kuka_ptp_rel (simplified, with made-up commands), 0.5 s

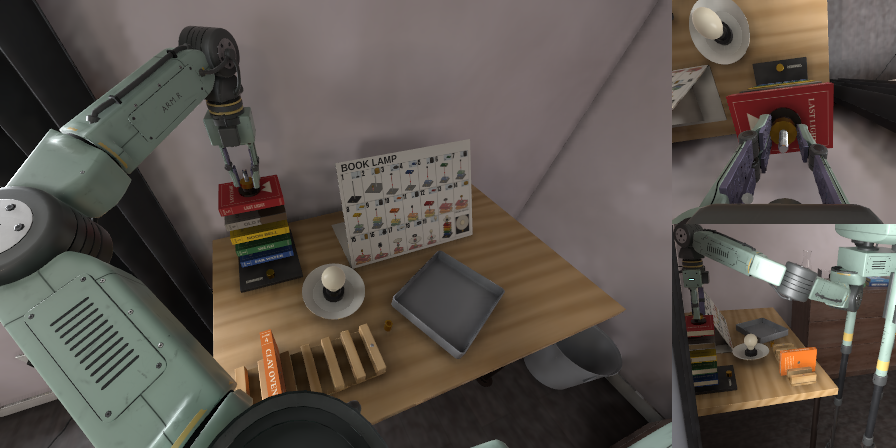R joints -42 107 76 80 -105 -106 147, 781 -1 280, 0 0 -100, 16 99 0, 32. Torso joints 608. Base. Head -20 44. Camera 233 -27 622, 68 -24 -70, -33 -94 0

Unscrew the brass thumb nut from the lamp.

PTP_REL {A1 -0.85, A2 4.27, A3 5.08, A4 0.01, A5 -4.96, A6 4.40, A7 -57.35}
GRIP(25.1)
SET_torso({t1 1.1})
